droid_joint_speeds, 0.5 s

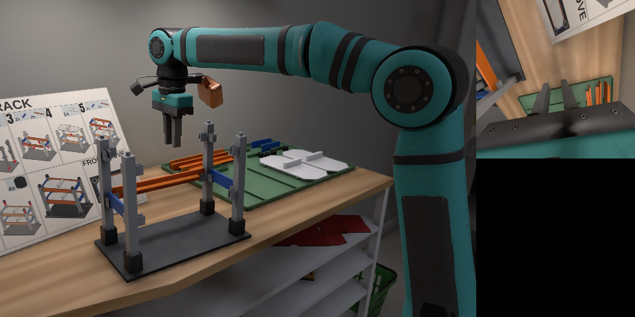R joints 16 9 84 0 87 100, 724 -192 150, 0 0 -100, 89 -45 -1, 23. Camera 220 653 446, 34 -88 -33, -93 -38 4

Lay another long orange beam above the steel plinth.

[0.27, 0.23, -0.10, 0.00, -0.15, -0.31, 0.79]
